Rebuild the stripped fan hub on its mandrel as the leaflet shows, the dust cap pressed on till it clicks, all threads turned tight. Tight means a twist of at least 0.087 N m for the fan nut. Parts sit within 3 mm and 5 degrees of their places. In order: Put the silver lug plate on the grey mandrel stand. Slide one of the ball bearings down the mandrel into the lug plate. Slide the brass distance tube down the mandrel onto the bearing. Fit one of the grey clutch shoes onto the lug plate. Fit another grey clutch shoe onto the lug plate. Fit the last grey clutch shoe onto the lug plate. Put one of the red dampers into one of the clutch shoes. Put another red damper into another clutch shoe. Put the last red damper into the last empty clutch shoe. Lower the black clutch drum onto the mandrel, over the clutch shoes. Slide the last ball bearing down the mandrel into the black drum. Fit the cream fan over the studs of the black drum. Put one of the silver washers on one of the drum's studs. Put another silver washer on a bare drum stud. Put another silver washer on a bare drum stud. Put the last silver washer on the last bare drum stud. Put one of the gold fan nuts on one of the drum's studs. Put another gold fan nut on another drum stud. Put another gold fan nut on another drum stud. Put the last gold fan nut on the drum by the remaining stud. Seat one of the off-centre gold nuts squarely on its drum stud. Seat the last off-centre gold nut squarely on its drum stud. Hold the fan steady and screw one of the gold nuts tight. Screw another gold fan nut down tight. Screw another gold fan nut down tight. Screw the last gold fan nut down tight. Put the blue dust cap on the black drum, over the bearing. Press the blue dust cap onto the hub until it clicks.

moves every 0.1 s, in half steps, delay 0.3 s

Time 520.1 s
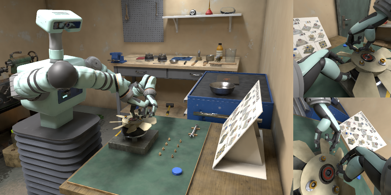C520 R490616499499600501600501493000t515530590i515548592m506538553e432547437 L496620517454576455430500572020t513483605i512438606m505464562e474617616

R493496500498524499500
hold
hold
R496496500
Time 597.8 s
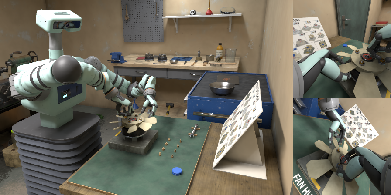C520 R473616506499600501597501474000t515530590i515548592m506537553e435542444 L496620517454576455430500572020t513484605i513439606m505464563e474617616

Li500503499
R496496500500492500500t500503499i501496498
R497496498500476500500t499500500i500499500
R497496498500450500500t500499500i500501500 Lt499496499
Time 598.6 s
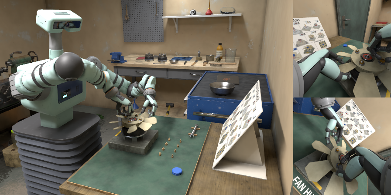C520 R473615506499600500598501479001t515530590i515549593m506537553e435543443 L496620517454576455430500572019t513483605i513438605m505464563e474617616

R500498500502398501500i500501500
R502496501503400499500e488536481 Lt500498500
R502496501503398499500e507568493
R499498502503394499500
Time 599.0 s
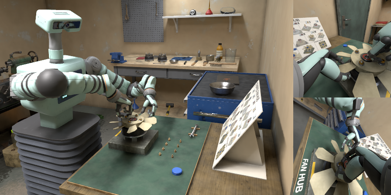C520 R473616506499600498584502555005t515527590i515552592m506537553e425551428 L496620517454576455430500572019t512482604i513439605m505464563e474617616

R499498502502390501500m500500501
R498498503502408501500 Lt501497500
R497496505502450501500
Rm500500501 Lt501497500i500503500
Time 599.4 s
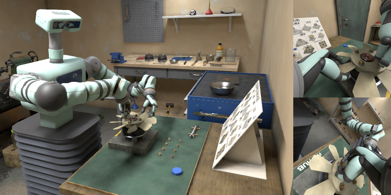C520 R473616506500600499521501598006t514527590i515553593m506537553e426562427 L496620517454576455430500572019t512483604i512439605m505464563e474617616

Ri500500499m500499504
R497498498m500499506
Rm500499506
Rm500500504
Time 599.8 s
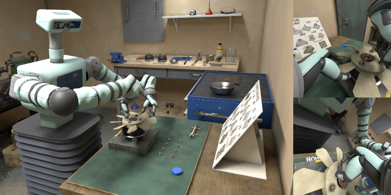C520 R473616507500600500478500597006t514527590i515553593m506537554e431568432 L496620517454576455430500572019t513483605i512439605m505464563e474617616

R500498500m500501503 Lt500498500i501504500
hold
R498498499
hold
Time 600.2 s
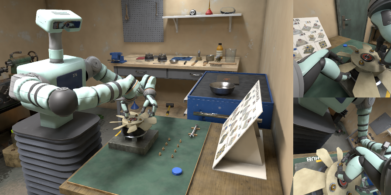C520 R473616506500600500478500598005t514527590i515553592m506536561e431568432 L496620517454576455430500572019t513482605i512438605m505464563e474617616

Li500504499
Rt500501500i500498500
Rt500504500i500495500
Rt500504500i501495500
Ri500500499 Lt500497499
Rt500503500i500501499
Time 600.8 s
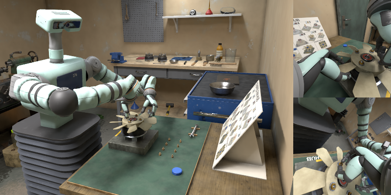C520 R473616506500600500478500598005t515527590i515552592m506537562e431568432 L496620517454576455430500572019t513483605i513439605m505464563e474617616

hold
Rt500503500
Rt500503500
R497498501t500499500 Lt500498500
Rt500501498i500497499m500500499
Rt501502498i501496499m500500497
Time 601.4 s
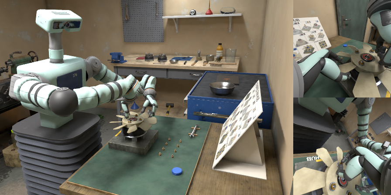C520 R473616506500600500478500598000t514533591i515552591m506537562e431568432 L496620517454576455430500572019t513482604i513439605m505464563e474617616

R497498501500504500500
R497498501501512498500m500500497
R497498498501542498500t500504498i500496498m500500497 Lt500498500
R497498498500574500500t500505498
R497498498500588500500i501495498m500500497
R497498498500592500500
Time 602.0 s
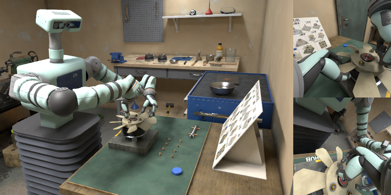C520 R473616506500600500482500598000t515532590i516550591m506537559e430568431 L496620517454576455430500572019t513483604i513439605m505464563e474617616

R498498499501594498500
R498498499501592498500t501505497m500500498 Li501503499
R497498498503592499500
R498498499503594499500
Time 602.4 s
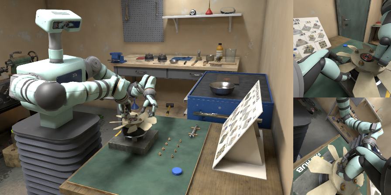C520 R473616506499600499544501590000t514532590i516551591m506537556e424558426 L496620517454576455430500572019t513483604i513439605m505464563e474617616

R497498501501594498500i500494497m500501498 Li500503500
R497498501500594500500
R497498501500594500500
R497498501498590499500e545444591
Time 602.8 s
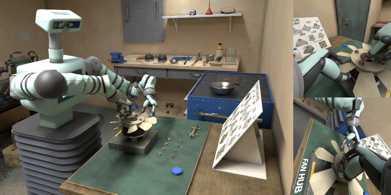C520 R473616506499600500592501539000t515532590i516551591m506537554e426551429 L496620517454576455430500572019t513483604i513439605m505464563e474617616

R497498501498562499500
hold
R498498499
Ri501496498 Li500504499
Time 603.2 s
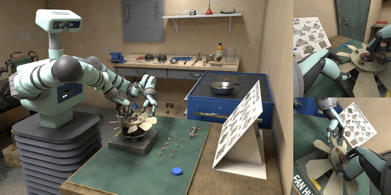C520 R473616506500600501595500470000t515531590i515550591m506538553e436542445 L496620517454576455430500572019t513483604i513438605m505464563e474617616

Rt500505498
R500498500500488500500t500502499i500499499
R501498498499472502500t500499500i500501500 Lt499499500i500504500
R501498498501442503500t500499500
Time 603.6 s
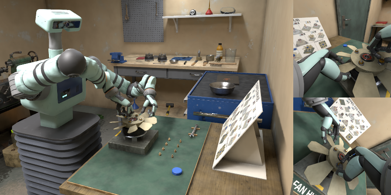C520 R473616506501600500592499461000t515531590i515550591m506538553e437540449 L496620517454576455430500572019t513482604i513438605m505464563e474617616

R501498498501410503500t500498500i499503501
R499498497500394500500i499501500
R497498498500392500500i500501500 Lt500498500
R496498500502394501500t500499500m500499502
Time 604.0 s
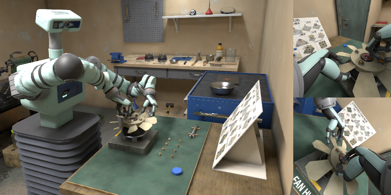C520 R473616506499600500599500484002t515530590i515550591m506538552e434544442 L496620517454576455430500572019t512483604i512438605m505464563e474617616

R499498502503398499500m500499505
R502496501503400499500t500499500m500499505e495548485
R502496501503396499500t500499500
R499498502504392500500
